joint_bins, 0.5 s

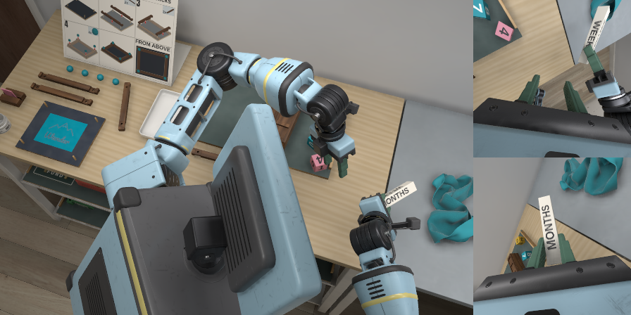R joints 124 23 -92 101 53 -52 -84, 611 43 175, 61 48 -63, 13 -84 -52, 25. L joints 137 45 -84 104 -72 85 -106, 513 155 253, 12 -31 -94, 20 -92 32, 48. Torso joints 346. Base. Camera 112 -260 1295, 15 45 -88, 94 -35 -2

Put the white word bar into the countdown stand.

87 99 148 122 82 170 164 1 105 164 130 112 128 95 96 112 129 128 128 128
